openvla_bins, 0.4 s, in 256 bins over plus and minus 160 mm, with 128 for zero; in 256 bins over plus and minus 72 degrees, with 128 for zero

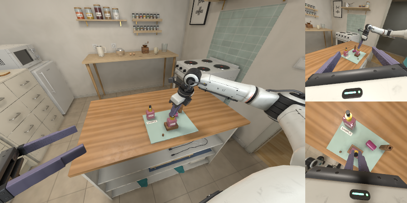R 122 70 608, -16 66 74, 75 -40 52, 15. L -228 110 300, 71 -33 61, 69 17 -71, 128. Camera 1354, 0 -80 -60

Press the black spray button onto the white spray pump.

128 132 130 128 128 128 0 128 128 128 128 128 128 255
